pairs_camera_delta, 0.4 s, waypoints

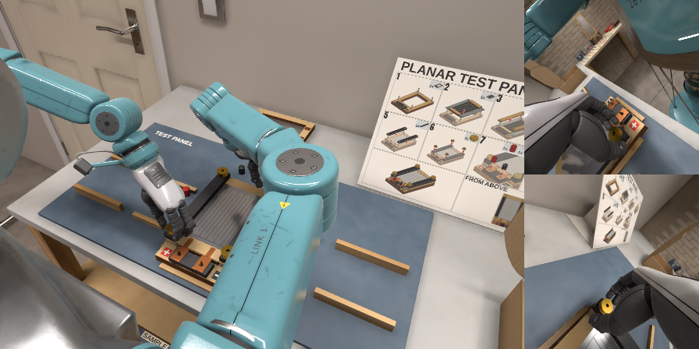R 19 30 785, 0 75 67, 97 16 -17, 38, tips 27 19 124, 21 73 126, 4 71 125. L -175 100 705, 0 74 67, -80 -41 45, 32, tips 16 -23 124, 24 -70 126, 6 -70 125. Base. Camera 614, 0 -74 -67

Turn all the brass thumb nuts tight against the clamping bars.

R: position x=+2 y=-4 z=+3 rotation rx=+0.0 ry=-19.4 rz=-17.5 grip=-1 thumb thumb_x=+1 thumb_y=+0 thumb_z=+0 index index_x=+0 index_y=+0 index_z=+0 middle middle_x=+1 middle_y=+0 middle_z=+0 | L: grip=-1 thumb thumb_x=+0 thumb_y=+0 thumb_z=+0 index index_x=+0 index_y=+0 index_z=-1 middle middle_x=-1 middle_y=+0 middle_z=+0 | base forward=+0 left=-1 turn_left=+0.0
